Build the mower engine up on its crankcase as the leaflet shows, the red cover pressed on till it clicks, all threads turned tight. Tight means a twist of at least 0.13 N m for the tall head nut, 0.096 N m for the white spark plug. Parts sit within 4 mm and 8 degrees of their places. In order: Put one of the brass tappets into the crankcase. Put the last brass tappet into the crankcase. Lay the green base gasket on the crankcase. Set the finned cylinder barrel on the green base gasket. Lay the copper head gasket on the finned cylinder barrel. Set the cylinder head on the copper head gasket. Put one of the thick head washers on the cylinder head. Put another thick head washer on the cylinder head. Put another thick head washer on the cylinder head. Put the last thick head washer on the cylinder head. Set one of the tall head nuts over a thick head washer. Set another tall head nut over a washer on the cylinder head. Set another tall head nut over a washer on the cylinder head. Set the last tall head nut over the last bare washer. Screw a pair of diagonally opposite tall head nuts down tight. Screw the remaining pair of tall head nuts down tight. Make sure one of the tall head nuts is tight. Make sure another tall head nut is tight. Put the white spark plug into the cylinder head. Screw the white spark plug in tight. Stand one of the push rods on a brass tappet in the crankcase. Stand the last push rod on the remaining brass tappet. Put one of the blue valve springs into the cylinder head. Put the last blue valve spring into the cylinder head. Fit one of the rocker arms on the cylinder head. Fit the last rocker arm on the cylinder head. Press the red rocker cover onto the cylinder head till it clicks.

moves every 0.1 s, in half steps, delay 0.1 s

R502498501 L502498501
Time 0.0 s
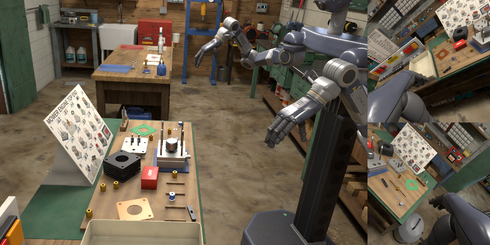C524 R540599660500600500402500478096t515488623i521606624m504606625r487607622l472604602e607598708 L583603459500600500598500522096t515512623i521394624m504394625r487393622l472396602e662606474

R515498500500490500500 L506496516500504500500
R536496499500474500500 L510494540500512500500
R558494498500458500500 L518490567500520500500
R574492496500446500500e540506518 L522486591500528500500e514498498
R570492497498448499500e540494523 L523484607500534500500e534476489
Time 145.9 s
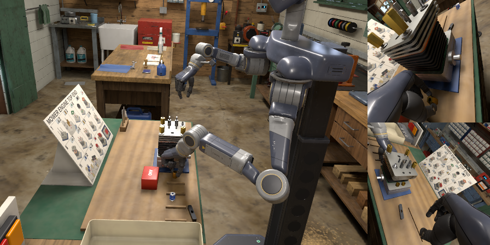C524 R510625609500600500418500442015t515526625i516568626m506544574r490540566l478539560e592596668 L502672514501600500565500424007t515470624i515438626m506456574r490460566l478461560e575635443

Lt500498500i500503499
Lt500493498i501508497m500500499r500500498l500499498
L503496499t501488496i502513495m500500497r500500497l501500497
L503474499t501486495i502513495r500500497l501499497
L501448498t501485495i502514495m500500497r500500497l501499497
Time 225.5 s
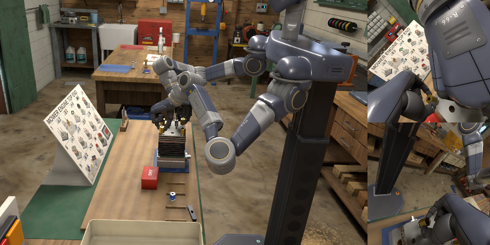C524 R508632552499600500560500420007t514532624i515563625m506543573r490540565l479539558e528607631 L488632531500600500585500447004t515466623i516438624m506456568r490459560l479460554e537618454

R502500501500606500500t503517495i503482494m500500497r500500497l501501497 L503500499500606500500m500500497r500499497l500500498
R502500501498610499500t504517494m500500497r500500497 L503500499500610500500m500500497l500500498
R504500502500610500500m500500497r500500497l501500498e546520539 L502500501500610500500
R504500500500608500500m500500497r500500497l500500498 L502500501500608500500t501484495m500499498r500499499l500499499
R504498500499606502500 L503500499503606499500
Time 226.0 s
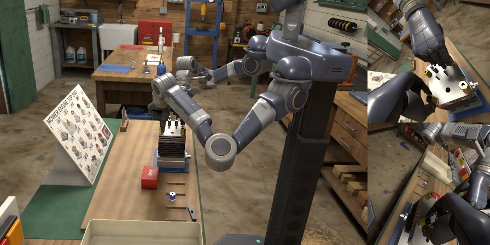C524 R508632553500600501454501411005t513533623i516561625m507544568r490540560l479540554e541614642 L487632531499600499489499401004t515466623i516438624m506456563r490458557l478459551e532611454

R503498499497592501500t503511497i501489496 L504498502503592499500t501489497i501511497
R503498497497554501500t500503499i500497499m500500501r500500501l501500501 L504498502500554500500t501497499i501503499m500501501
R503498497500506500500t500499500i500502500 L504500502500506500500t500501500i500499500r500501500l500501500e495490502
R505498498502452501500t500498500i500503500 L504500500500450500500t500501499i500497500
R505498498502412501500t501499500 L503500499500410500500
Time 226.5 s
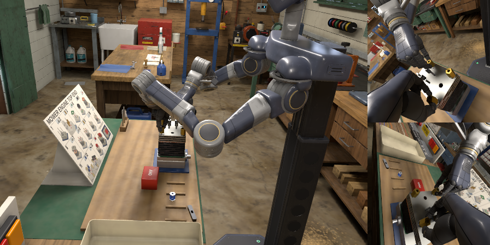C524 R508632553500600500441500420008t513530623i516564625m507544568r490540561l479540555e541615641 L488632531500600500473500404007t514469624i516437625m506456564r490459557l478459551e529608458

R503498499500398500500i500501500 L503498499500398500500
R500498500497396501500 L503498499500396500500
R500500500497396501500t501499500i500501500m500500502r500500502l500500501 L502498501502396501500e530520477
R500500500500396500500t502501501i500499501m500500506r500500505l500499505 L502498501502396501500t500500502i499497501m500500511r500501509l501502508
R502498501500396500500t502502501i500497501e442464445 L503500499500396500500t500499502
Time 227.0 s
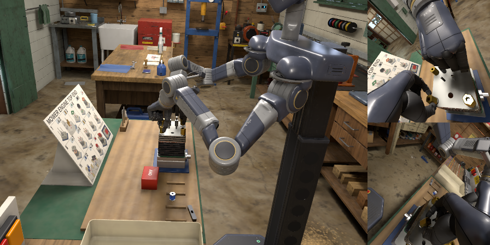C524 R508632553500600500534500406010t514530624i516565625m507543571r490540563l479539557e533609636 L488632531500600500565500424008t515469623i516434625m507457567r491460559l478460554e538616450

R503498499500398500500t501503501i500496500 L502500501500398500500t500498501
R503498499500432500500t500504499i500494498 L502498501499432502500t501494498i501509498m500499501
R502500501500480500500t501512496i502488496m500500497r500501498l500501498 L504498502499478502500t502487496i502517496m500500497r500499498l500499498
R502500501499534502500t502519493i503483493r500500497l501500497e517508525 L504498502498534499500t503480493i503521494r500500497l501500497
R504500502499580502500m500500497r500500497l501500497 L504500502498580499500i503517494m500500497l501500497
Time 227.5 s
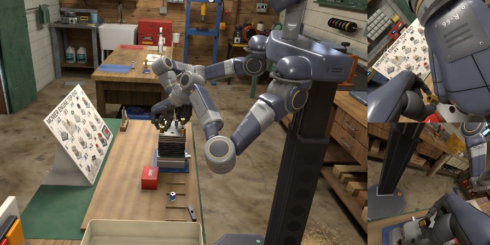C524 R508632552500600500560500420004t515533624i516561625m507544571r490540563l479539557e527605630 L487632531500600500584500446005t514467624i515437625m507457571r491460563l479461557e536616453

R504498502500600500500t501518494i502482494m500500497r500500497l501500497 L504500502500600500500t503480493i503518494m500500497r500500497l501499498
R504498502500604500500t502518494m500500497r500500497e553526553 L505498502501604498500m500500497l500500498
R502500501500604500500i503483494m500500497r500500497l500500498 L504498502501604498500m500500497r499500497l500500498
R502500501500602500500m500500497r500500497l500500498 L504500502500604500500i503519493m500500497r499500497l500500498
R504500500500602500500e527532504 L505498502500604500500
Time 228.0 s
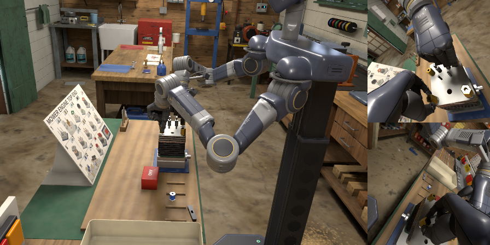C524 R508632552500600501467501406004t515533624i516561625m507544567r491540559l479539553e540612642 L487632531500600500502500400005t513466624i515437625m507456566r490460559l479460554e534611452

R504500500500602500500m500500497r500501498l500501498 L505498502500604500500m500500497r500499498l500499498
R503498499499580502500t501509497i501491497m500500499r500500499l500500499 L506498501500580500500t502490497i501509497m500500499r500500499l500500499
R503498499499542502500t501500500i499500500m500500501r500500501l500500501 L506498501500540500500t500499500i500499500m500500501r500500501l500500501
R504500500500490500500t500499500i500502500m500500502 L506498501500488500500t500501500i500498500m500500502
R504500500503436499500t500498500i500503500 L505500498498436499500t501501499i500497500e531522461
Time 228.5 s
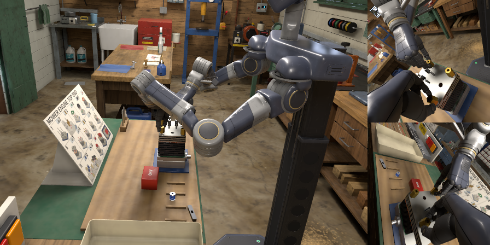C524 R508632552500600500437500422007t515531624i516563625m507544567r491540559l479540554e541616640 L487632531500600500469500405009t512470625i515436625m507456566r490460559l478460554e527607459

R503500499502404501500t500497500i500503500 L505500498498404499500t501501499i500496500
R500498500500394500500 L503500499500394500500i500499500
R500498500498392499500 L500498500502392501500t501503500m500500502r500500502l500500502
R500498500498392499500m500500502r500500502l500500501 L502498501500394500500i500500501m499499504r500501503l500500503e526530492
R500498500500394500500t500505500i500496500m499499507r499500507l500499506 L503498499500394500500t502496501i500503501m499500507r500500506l501501505e510532516
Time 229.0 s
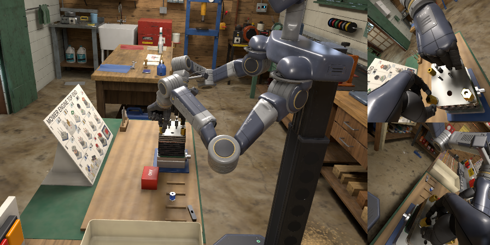C524 R508632553500600500523500403011t515528624i515565625m507544568r491540560l479540554e535611637 L488632531500600500556500417012t514472624i515434625m507456569r490460561l478460556e538615450

R503498499500394500500 L502500501499392502500t501496500i500504500r500500505l501501504
R503498499498410499500i500496500 L502498501499410502500t501496500i500506499
R502498501498452499500t501503499i501496499 L504498502499452502500t501497499i501506498
R502500501499504502500t501511496i502489496m500501498r500501498l501501498 L504500500500504500500t501490497i502512497m500500498r500499498l500499498
R504500500502558501500t501518494i503482493m500500497r500500497 L504500500498558499500t502482494i503518494m500500497r500500497l501500497
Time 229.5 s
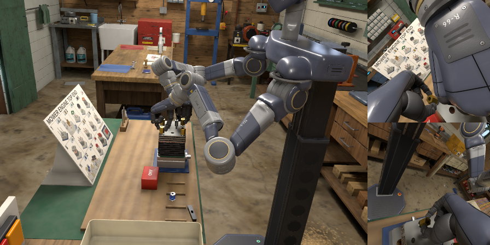C524 R508632552500600499572499430005t516533624i516562625m506543573r490540565l479539559e526606628 L487632531500600501592501460005t515467624i516438625m506456573r490460565l479461559e536618455

R504500502502594501500t501513496i502486495m500500497l501500497e549528557 L504500500498594499500t502482494i503519493m500500497r500500497l501500497
R502500501500606500500t501507498i500494498m500500497r500500497l501500497 L504500500500606500500i503520493m500500497r500500497l501500497
R502498501500608500500t503507498m500500497r500500497 L504500500500608500500m500500497r500500497
R502500501500608500500t503509497i501491497m500500497r500500497l500500498 L503500499500610500500m500500497r500500497l500500498
R503500499499608502500t503511497i502488497m500500497r500501497l500500498 L504500500501610498500m500500497r500500497l500500498
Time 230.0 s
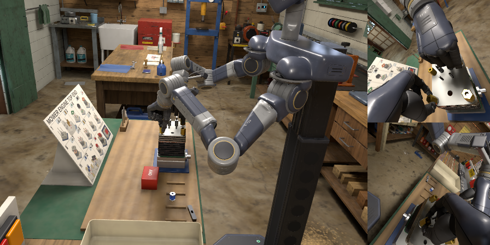C524 R508632553500600500483500401004t514533623i516562625m506544568r490540561l479539555e540614641 L487632531499600499520499402004t515466624i516439626m506456568r490460560l479461555e535614452

R503498499499604502500t502513496i502486496m500500497l500500498e515528491 L504500500501608498500
R503498499498590499500t502509498i501491498m500500499r500500499 L504500500501592498500t501489497i501512496
R503498499500554500500t501502499i500498499m500500501r500499501l500500501 L504498500501554498500t500497499i500503499m500500501r500500501l500500501
R503498499502520501500t501499500i500502500m500500502 L504498500500518500500t500501500i500499500
Rt500498500i500503500 Lt500502500i500497500
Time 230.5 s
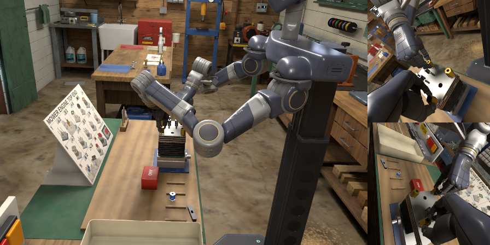C524 R508632552500600500427500432007t514531624i516563625m506544567r490540560l478539554e541618638 L488632531500600500456500410007t514469624i516438626m506456567r490460560l478460554e526607461

R503500499 Lt500502500i500496500
L502500501500500500500t501502500i500496500
hold
Lm500500501r500500501l500500501
Lt500502500m500500502r500500502l500500502
Li499500500m500499503l500500503
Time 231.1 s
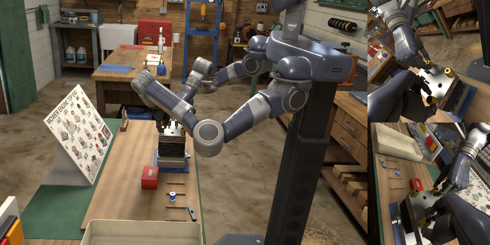C524 R508632552500600500427500432009t514530624i516564625m506544568r490540560l478539554e541618638 L488632531500600500456500410011t515471624i516433626m506456568r490460561l478461555e526607461

Lm500499503r500500502
Lm500500502r500500502
Lt500501500m500500502r500500502l501500502
Lm500500502r500500502
Lm500500502r500500502
R502498501500498500500 Ll500500501
R502498501500466500500 L503498499500468500500m500500501r500500501e514508478
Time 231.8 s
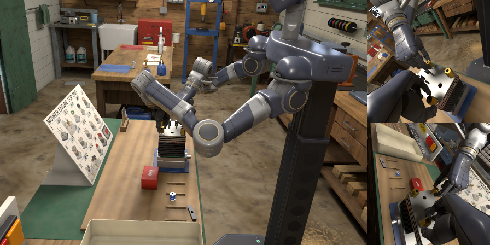C524 R508632552500600500428500431009t514530624i516564625m506544568r490540560l478539554e541618638 L488632531500600500456500410014t515473624i515433626m506456573r491460565l479461559e526607461

R503500499500422500500t501498500i500501500m500500502r500500502l501500502 L503498499500422500500
R503500499500398500500l500500503 L503498499500396500500
R503498499498392499500i499501500m500500502r500500502l500500502 L503498499500390500500
R503498499498392499500t500499500m500500502r500500502l500500502 L503498499500392500500e535522472
R500498500499394502500t500499501m500500505r500500504l501500503 L502498501502396501500i500501500
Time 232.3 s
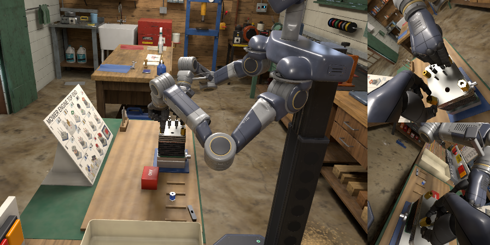C524 R508632553500600500509500400011t515528624i515566625m506543570r490540563l478539557e537613638 L488632531500600499544499410014t515473624i515433626m506456574r491460566l479461560e537615451

R500498500499396502500t500503500i500496500m500500504 L502500501502396501500t500496500i500506500
R503498499498396499500t500504500 L502500501500396500500
R503498499500420500500t500505500i500495500 L502498501500420500500i500505500
Rt501504499i501495499 L502498501499464502500t500497500i500501499
R502500501500518500500t501511497i502488496m500500497r500500498l500500498 L504500500497516501500t501495499i502509498e502492490
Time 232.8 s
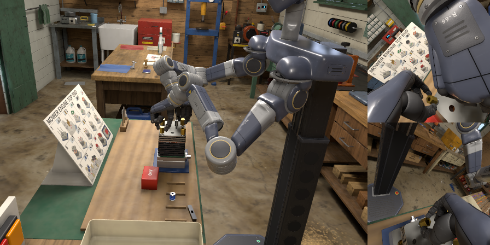C524 R508632552500600500575500433008t515531624i515563626m506543574r490540566l479539560e526607626 L487632531500600501593500464009t515470624i515437626m506456574r491460566l479461560e535617455

R504500502500566500500t501518494i503482493r500500497 L504500500498568499500t502487496i503516495m500500497r500500498l500500497
R504500502500596500500t502518494m500500497r500500497l501500497e550530558 L503500499499596497500t502482494i504522492r500500497l501500497
R504500502500604500500t503519493i503481493m500500497r500500497 L504498500500604500500m500500497
R504500502500606500500m500500497r500500497l501500498 L504498500502606501500i503522492m500500497r500500497l501499498
R504500502500608500500t503518494m500500497r500500497l500500498 L503498499503608499500m500500497r500500497l500500498
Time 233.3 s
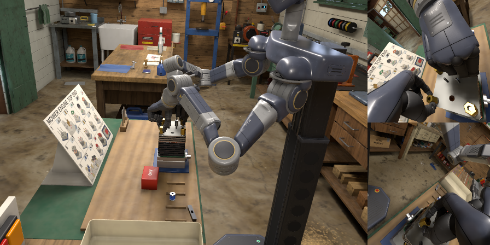C524 R508632552500600500512500401005t514533624i515562625m507544570r490540562l479539556e538614639 L487632531500600499546499411005t514467623i517439626m506456570r491460563l479461557e536613450

R503498499500608500500m500500497r500500497l500500498 L503498499501608498500t504483494m500500497l500500498
R503498499500606500500 L503498499500606500500t504484494i501520492m500500497r500500497l500500498
R503498499499590502500t501511497i502489497 L503498499502590501500t503490497i501512496m500500499r500500499e454460547
R503498499499550502500t500502500i500498500m500500501r500500501l500500501 L503498499503550499500t500498500i501502500m500500501r500500501l500500501
R503498499499500502500t500499500i500501500 L503498499500500500500t499500500i502498500m500500502
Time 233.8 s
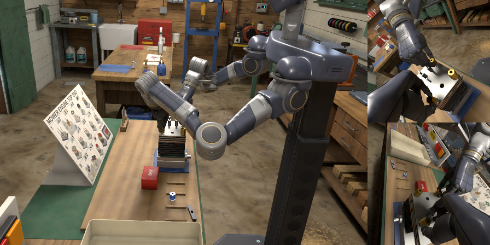C524 R508632553500600499428500431006t515532624i515562625m507544567r490540559l479539554e541617639 L488632531500600500457500410006t514469624i517439626m507456567r491460560l479460554e526605460

R503500497502446501500t500498500i500502500 L503498499498444499500t499501500i501497500
R503500499502408501500t500498499i500503499m500500501 L503500499500408500500t500503500i501497500
R502498501500394500500i500502500 L503498499502396501500i500497500e548532452
R503498499498392499500t500498500m500500502r500500502l500500501 L503498499502392501500i499497500m500500502r500500502l500500502
R501498498498394499500t500498501m500499503l500500502 L502498501500394500500t501501500i498498500m500501504r500500503e526524486
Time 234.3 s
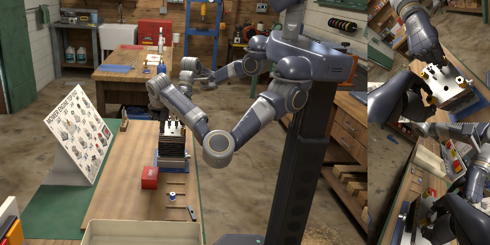C524 R508632553500600501499501400010t515529623i515566625m507544569r491539561l479539555e539613640 L488632531500600500534500406012t514472624i517434626m507456569r491460561l479460555e536613450

R500498500497394501500t500502501i500496500m499500506r500501505l500500504 L504500502500396500500t501495500i498505499m500501506r499499505l500501504e512534517
R500498500499394502500t500504501i500495500 L504500502500394500500t502496500i499505499m500500503r499499503
R502498501500404500500t500505500i500495500 L502498501502402501500t502490498i501511497m500500499r500499500l501500500
R503498499500444500500t501504499i501495499m500501500 L502496501500442500500t501499500i500502500m500500501r500500501l500500501
R503500499500494500500t501510496i502488496m500500497r499500498l501500498 L502498501498492499500t501492498i501508498m500500499r500500499l500500499
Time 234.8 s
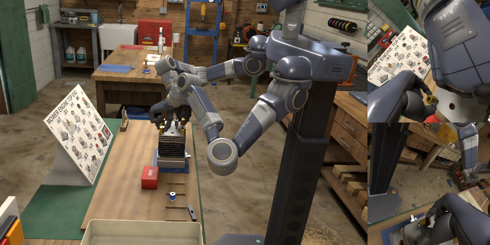C524 R508632552500600500573500432007t515532625i515563626m506544574r491540565l478539559e526606627 L488632531500600501592501462006t515468624i516438625m507457572r490459565l479461558e536618456

R504500502500548500500t501517494i503483493r500500497e524514533 L502500501497548501500t501485495i502515495m500500497r500500497l500500498
R504500502502588501500m500500497r500500497l501500497 L504500500500588500500t502481493i503518493
R502500501500604500500t502517494i502484494m500500497r500500497e556530561 L504498500500604500500m500500497r500500497l501499497
R502498501499608502500t504518494m500500497r500500497l500500498 L503498499500608500500i503519493m500500497r500500497
R502498501499608502500m500500497r500500497l500500498 L502498501500608500500m500500497l501499498
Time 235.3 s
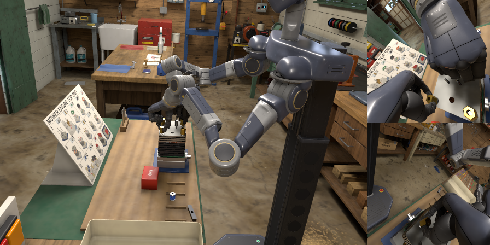C524 R508632552500600500518500402004t513533624i516560625m506544570r490540561l479539556e537612639 L488632531500600499552499415004t516466623i516439625m507456569r490460562l479460556e537615451

R502498501500604500500m500500497r500500497l500500498 L502498501503604499500t501483494m500500497r500500497l500500498
R502500501500602500500e520526500 L503498499503604499500
R502500501499598502500t503514495i502487495m500500498l500500498e505536474 L503498499500600500500t500486495i502515495m500500498l500500498
R502498501497566501500t501505499i501495499m500500501l501500500 L502498501500564500500t500495498i501506498m499500500r500500501l501500500
R502498501500522500500t500499500i500501500r500500501l500500501 Lt500501500i500499500m500500501l500500501
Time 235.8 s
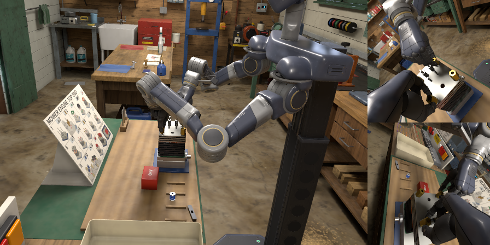C524 R508632552500600500431500427004t514533624i516561625m506544566r490540558l479540553e542619638 L487632531500600500461500408004t516467624i515439625m507456565r490460558l479460553e526606461

R503498499502466501500t500498500i500502500 L504498500499466502500t500501500i500498500
R503500499502420501500t500497500i500503500 L503498499499420502500t500502500i500497500l500500501
R503500499500398500500 L503498499500398500500i500497500e549534450
R500498500498392499500 L503500499500392500500t501501500
R500496500498392499500 L502500501502392501500
